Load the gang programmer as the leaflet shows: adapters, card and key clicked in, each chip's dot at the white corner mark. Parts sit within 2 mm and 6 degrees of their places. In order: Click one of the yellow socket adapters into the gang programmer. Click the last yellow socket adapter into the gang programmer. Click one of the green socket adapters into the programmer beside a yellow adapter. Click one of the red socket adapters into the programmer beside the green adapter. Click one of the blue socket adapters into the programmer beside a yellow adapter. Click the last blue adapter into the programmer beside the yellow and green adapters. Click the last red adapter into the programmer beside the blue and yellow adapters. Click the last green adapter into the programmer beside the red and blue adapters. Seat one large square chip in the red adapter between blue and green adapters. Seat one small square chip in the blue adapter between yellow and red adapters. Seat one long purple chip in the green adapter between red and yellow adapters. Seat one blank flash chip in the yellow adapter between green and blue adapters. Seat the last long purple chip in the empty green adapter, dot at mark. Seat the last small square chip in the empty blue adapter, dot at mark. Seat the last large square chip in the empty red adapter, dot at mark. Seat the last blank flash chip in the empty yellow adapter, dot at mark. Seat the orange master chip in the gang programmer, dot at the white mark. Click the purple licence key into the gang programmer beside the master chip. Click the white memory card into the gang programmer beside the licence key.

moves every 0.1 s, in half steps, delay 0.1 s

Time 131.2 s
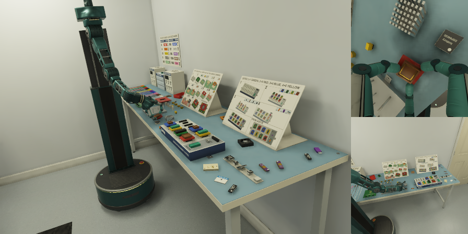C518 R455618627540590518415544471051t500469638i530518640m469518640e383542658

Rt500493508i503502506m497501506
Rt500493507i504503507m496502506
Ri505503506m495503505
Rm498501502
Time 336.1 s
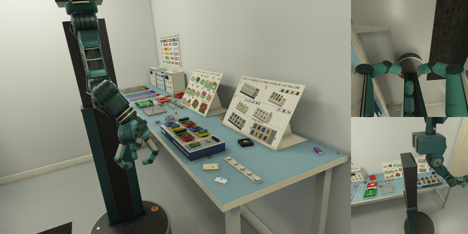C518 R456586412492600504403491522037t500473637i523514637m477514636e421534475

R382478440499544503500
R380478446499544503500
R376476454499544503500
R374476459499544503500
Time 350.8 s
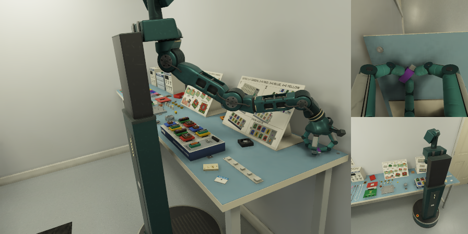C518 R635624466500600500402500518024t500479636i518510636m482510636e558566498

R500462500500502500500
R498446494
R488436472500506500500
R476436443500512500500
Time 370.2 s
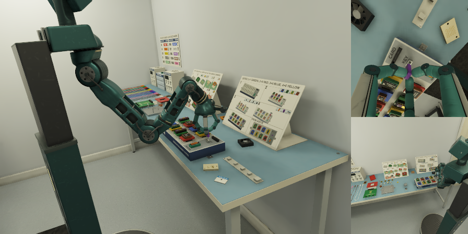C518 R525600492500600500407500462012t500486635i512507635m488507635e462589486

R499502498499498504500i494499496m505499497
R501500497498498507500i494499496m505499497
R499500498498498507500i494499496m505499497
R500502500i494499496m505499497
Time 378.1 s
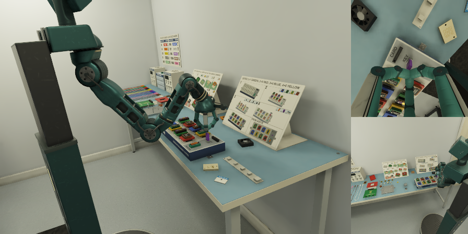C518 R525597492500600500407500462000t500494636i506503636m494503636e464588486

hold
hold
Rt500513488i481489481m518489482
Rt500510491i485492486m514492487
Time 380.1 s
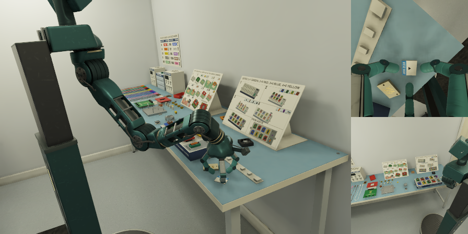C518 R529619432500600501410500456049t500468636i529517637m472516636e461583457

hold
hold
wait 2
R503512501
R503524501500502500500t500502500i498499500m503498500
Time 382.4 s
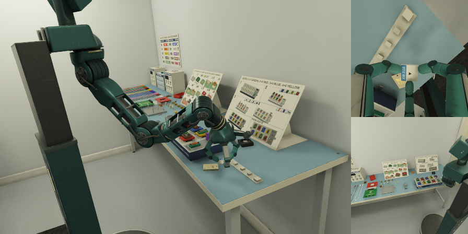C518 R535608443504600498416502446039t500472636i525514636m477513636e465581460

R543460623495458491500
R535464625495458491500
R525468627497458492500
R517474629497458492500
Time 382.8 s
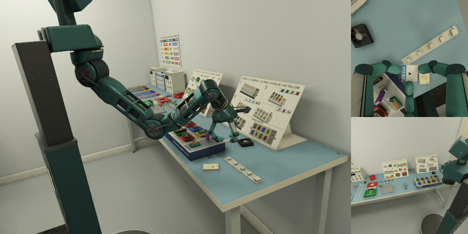C518 R545599470511599496438504422039t500472636i525514636m477513636e472578471

R510478632497458492500
R499484632498458494500
R491488632498458494500
R482490631501458496500
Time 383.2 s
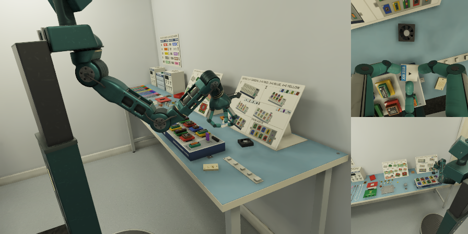C518 R547595499517599498466504406039t500472636i525514636m477513636e476576484

R475494629501458496500
R466500626499458496500
R457504625499458498500
R447506622502458499500
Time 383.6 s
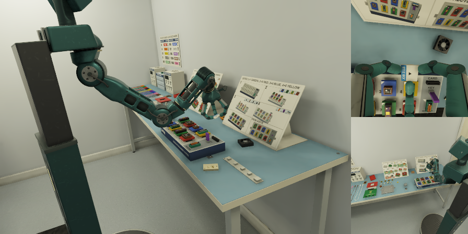C518 R541594528520598503498503400039t500472636i525514636m477513636e476576497

R441510618502458499500
R433514612500458500500i497497498
R425518608500458500500i497497498
R417520603501458502500i497497498
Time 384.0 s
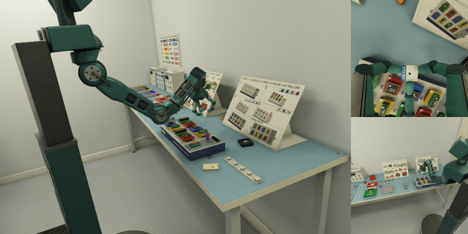C518 R527597554519598509530503405039t500472636i525514636m477513636e472577510

R413524596499460503500i497497498
R409526591499460503500
R402528585499460504500i497497499
R399530575500460506500i497497499
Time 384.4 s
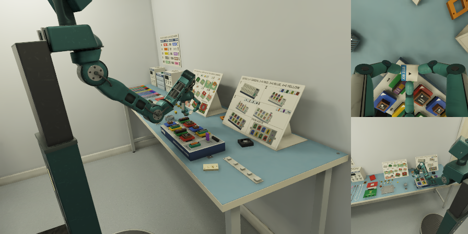C518 R508602576514598513558503419039t500472636i525514636m477513636e464579521

R403528563499464504500i497497499
R415524549499468504500i497497498
R430520537499474504500i497497498
R455514522499484503500i497497498
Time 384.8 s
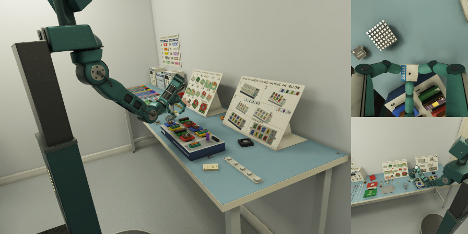C518 R488608589507599515577504437039t500472636i525514636m477513636e456581528

R478506510499492503500i497497498m501500500
R493502505i497497498
Ri497497498
R500500500t500504498i497496499
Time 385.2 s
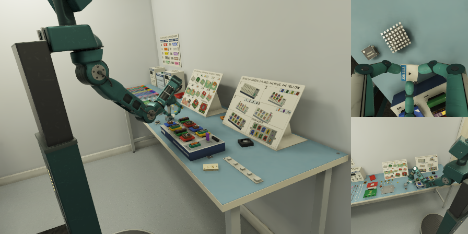C518 R483609592505599514581505441039t500472636i525514636m477513636e453581530

Ri497496499
R500498500i497496498m502500499
R500490500i496496498e499492498
R500476500i496496498e499478498
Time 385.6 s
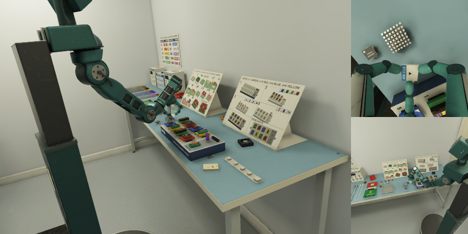C518 R483609592505599514581505441039t500472636i525514637m477513636e453581530

R500462500i496496498e500464500
R500452500i496496498e501458502
R500448500i496496498e503458501
R499460498i496496498e500462500
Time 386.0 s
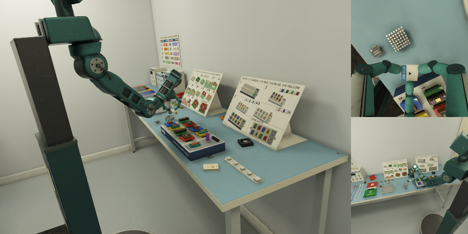C518 R483600592505599515581505441039t500472636i525514637m477513636e453574530

R500464500i496496498e499462498
R500462500i496496498e499460498
R500460500i496496498e499460498
R499460498i496496498e499462498
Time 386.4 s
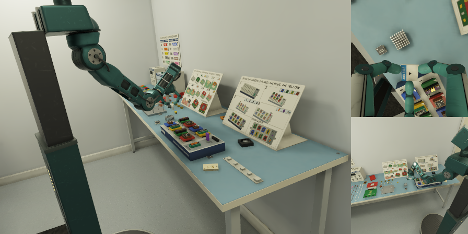C518 R483591592505599515581505441039t500472636i525514637m477513636e454565530

R500466500i496496498m502500500e499464498
R500476500i496496498m502500500e497466497
R500490500i496496498m502500500
Ri496496497m502500499
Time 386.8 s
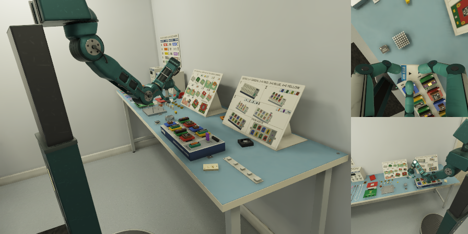C518 R483584592505599514581505441039t500472636i525514637m477513637e453557530

Ri496495497m502500499
Ri496495497m502500499
Ri496495498m502500499
Ri496495498m502500499 B500500502
Ri496495498m502500499 B502500510
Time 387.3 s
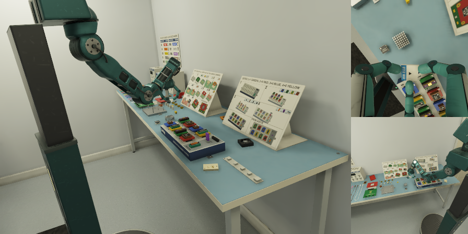C518 R483585592505599514581505441039t500472636i525514637m477513636e453557530

Ri496495497m502500499 B504500525
R499500503i496495497m502500499 B507500542
Ri496495497m502500499 B510500555
Ri496495498m502500500 B512501564
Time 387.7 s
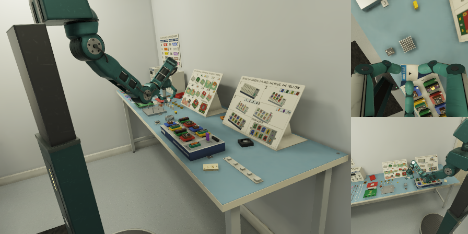C518 R476585598504599515584505447039t500472636i525514637m477513636e451557535

R499500503i496495498m502500500 B512501568
R498500501i496495497m502500499 B511501566
Ri496495498m502500499 B510501560
Ri496495498m502500499 B509501551
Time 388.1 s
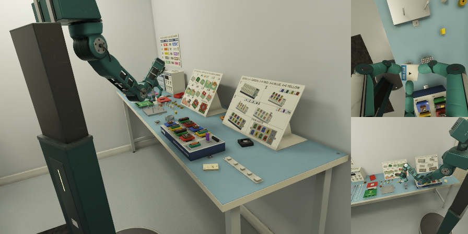C518 R453585616501599515593505465039t500472636i525514637m477513637e441557548

Ri496495497m502500499 B507500538
R502500499i496495497m502500499 B504500521
R504498499i496495497m502500499
R505498496i496495497m502500499
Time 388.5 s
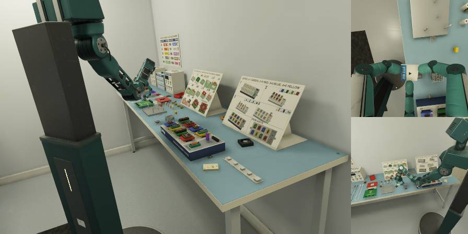C518 R438585623499599515597505476039t500472636i525514637m477513637e434557555

Ri496495498m502500499
Ri496495498m502500499
Ri496495498m502500499
R499500503i496495497m502500499
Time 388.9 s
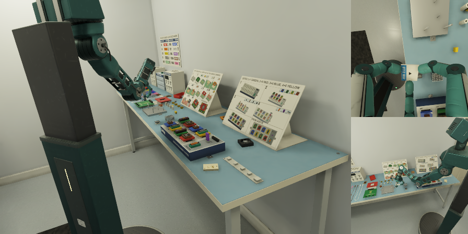C518 R439585623499599515597505476039t500472636i525514637m477513636e435557554

Ri496495497m502500499
Ri496495497m502500499
Ri496495497m502500499
Ri496495497m502500499
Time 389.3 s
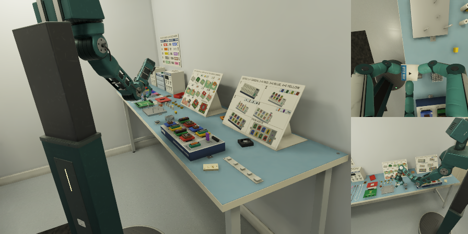C518 R438585623499599515597505476039t500472636i525514637m477513636e435557554

Ri496495497m502501499
R500502500i496495498m502501499
R501508497497498499500i496495498m502501499
R501522491496498499500i496495498m502501500
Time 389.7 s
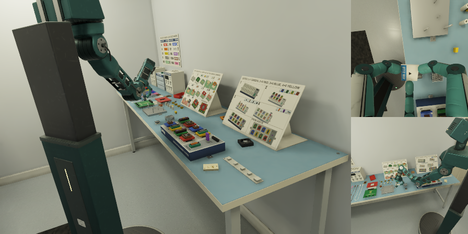C518 R438585623499599515597505476039t500472636i525514637m477513636e435557554

R503540484493496498500i496495498m502501500
R504570475486490496500i496495497m502501499
R503592465482486496500i496495497m502501499
R503600459482486496500i496495497m502501499
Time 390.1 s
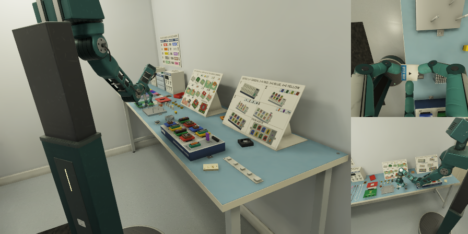C518 R439597618500600506598501482039t500472636i525514637m477513636e434558553

R501596460484488497500i496495498m502501500
R500580468489490500500i496495498m502501500
R500560481494494500500i496495498m502501500
R499540492i496495497m502501499
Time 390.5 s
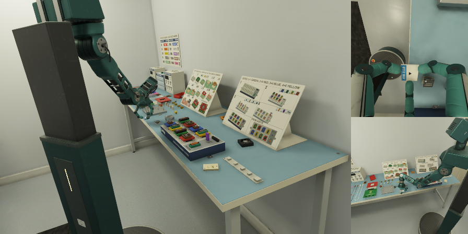C518 R439616610501600496600499490039t500472636i525514637m477513636e432561549

R499522498i496495497m502501499
Ri496495497m502501499
Ri496495497m502501499
Ri496495498m502501500
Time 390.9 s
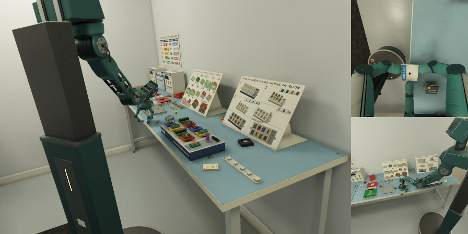C518 R439621610501600496600498490039t500472636i525514636m477513636e432562549

Ri496495498m502501500
R500500500i496495498m502501500
Ri496495497m502501499
Ri496495497m502501499
Ri496495497m502501499
Ri496495497m502501499
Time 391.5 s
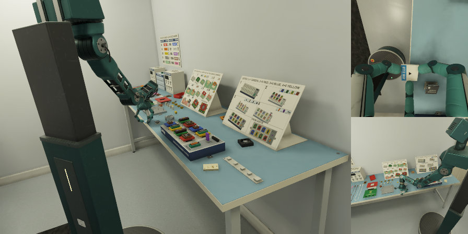C518 R439621610501600496600498490039t500472636i525514636m477513636e432562549

R501500502497500499500i496495498m502501500
R503502501497500497500i496495498m502501500
R503502501497500497500i496495498m502501500
R501504502i496495497m502501499
R501508502499500498500i496495497m502501499
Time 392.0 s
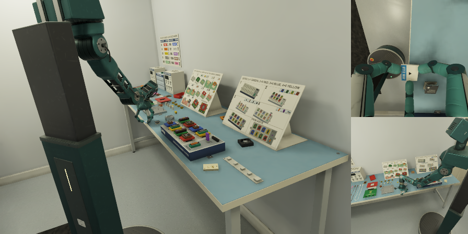C518 R440621610503600494599497490039t500472636i525514637m477513637e432561550

R500512500i496495497m502501499
R499512498i496495498m502501499
R502508499i496495498m502501500
Ri496495498m502501500
